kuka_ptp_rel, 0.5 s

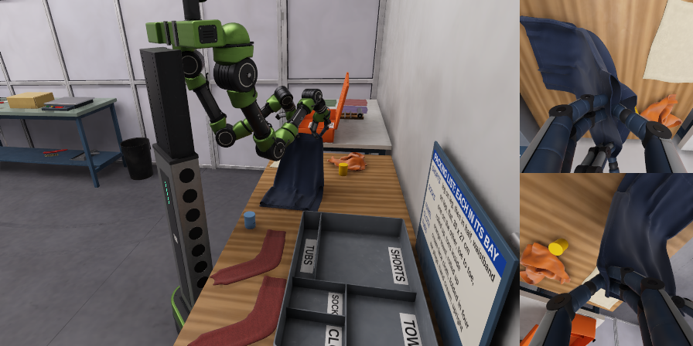R joints -16 22 103 -7 -83 -153, 620 -55 276, 3 20 -98, -99 15 0, 0, tips 0 -9 146, 12 9 146, -12 7 147. L joints -29 15 114 -34 -100 -120, 535 23 275, 13 -16 -98, 76 65 -1, 0, tips 0 12 144, 12 -6 144, -12 -4 146. Torso joints 724. Base. Camera -476 -1319 849, 46 78 -42, 85 -52 -5

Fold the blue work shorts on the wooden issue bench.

R: PTP_REL {A1 -0.04, A2 -0.13, A3 -0.23, A4 -0.03, A5 0.36, A6 0.08}
R: GRIP(0.0)
L: PTP_REL {A1 -0.02, A2 -0.29, A3 -0.07, A4 0.02, A5 0.29, A6 0.21}
L: GRIP(0.0)
SET_torso({t1 45.0})
